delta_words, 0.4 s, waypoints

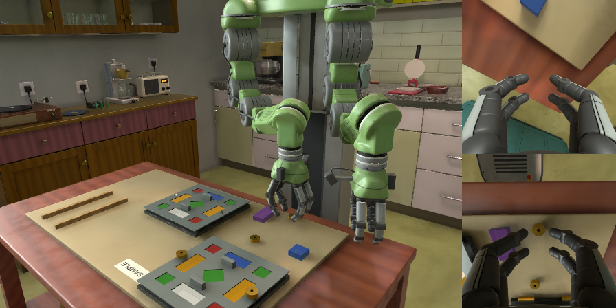R 141 438 860, 0 100 0, 76 0 -65, 33, tips 18 -25 147, 18 24 147, -18 25 147, -18 -25 146. L 277 405 692, 0 100 0, 19 0 98, 33, tips 19 25 147, 18 -25 146, -18 -25 147, -18 25 147. Base. Camera 480, -1 30 95, 100 3 0

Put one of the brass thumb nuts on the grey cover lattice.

R left 2 down 15 close 14t500507500i500493500m500493500r500509500 L right 0 open 1i500500500m500500500r500500500 B500500500
